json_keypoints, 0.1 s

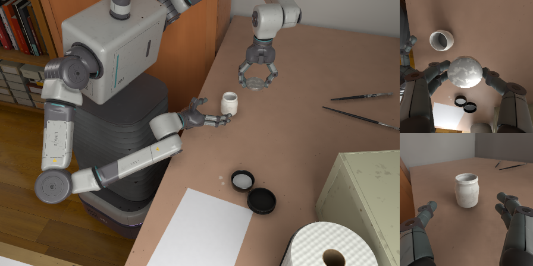R 466 53 870, 31 92 -23, 95 -32 1, 111, tips 0 -65 146, 12 64 147, -12 64 147. L 581 117 998, 0 -1 -100, 91 42 -1, 55, tips 0 35 145, 12 -36 146, -12 -38 146. Camera 919 -801 1728, -36 60 -71, 85 53 1
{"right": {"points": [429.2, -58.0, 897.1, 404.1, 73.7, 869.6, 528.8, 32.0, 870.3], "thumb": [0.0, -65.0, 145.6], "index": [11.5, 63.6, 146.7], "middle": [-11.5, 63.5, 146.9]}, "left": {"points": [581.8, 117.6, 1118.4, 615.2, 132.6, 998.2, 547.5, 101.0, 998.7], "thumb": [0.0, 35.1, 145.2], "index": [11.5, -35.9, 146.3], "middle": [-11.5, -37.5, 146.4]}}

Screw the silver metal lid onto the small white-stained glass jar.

{"right": {"points": [430.9, -53.5, 896.5, 407.3, 77.6, 869.2, 528.6, 37.2, 869.7], "thumb": [0.0, -61.0, 145.6], "index": [11.5, 60.6, 146.7], "middle": [-11.5, 61.5, 146.9]}, "left": {"points": [581.8, 117.7, 1118.3, 608.5, 129.6, 998.2, 554.3, 104.3, 998.5], "thumb": [0.0, 13.1, 139.2], "index": [11.5, -16.3, 142.4], "middle": [-11.5, -18.8, 143.4]}}
